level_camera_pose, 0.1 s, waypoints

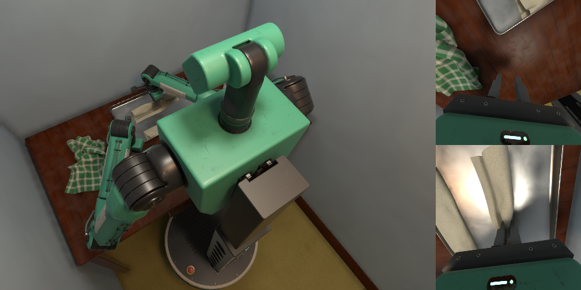R -223 1161 888, 0 100 0, -56 0 83, 8. L -271 1076 536, 1 100 0, 99 -1 -11, 29. Base. Camera 1996, 8 87 49, 100 -9 0
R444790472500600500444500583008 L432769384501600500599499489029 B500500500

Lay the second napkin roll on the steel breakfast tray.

R445791471500600501443499582005 L432769384501600500599499488029
